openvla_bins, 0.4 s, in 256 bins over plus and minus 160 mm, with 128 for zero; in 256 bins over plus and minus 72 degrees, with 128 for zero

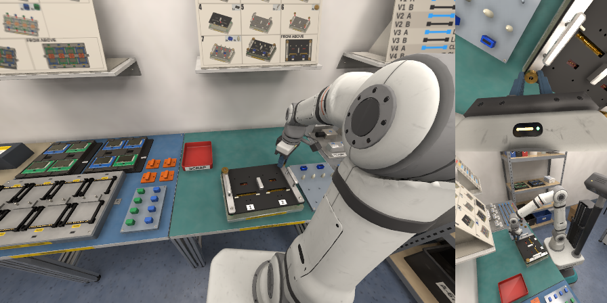R 231 46 637, 1 73 68, -69 50 -52, 27. Base. Camera 549, 0 -73 -68

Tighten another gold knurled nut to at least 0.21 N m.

128 128 128 128 114 114 97 128 128 128
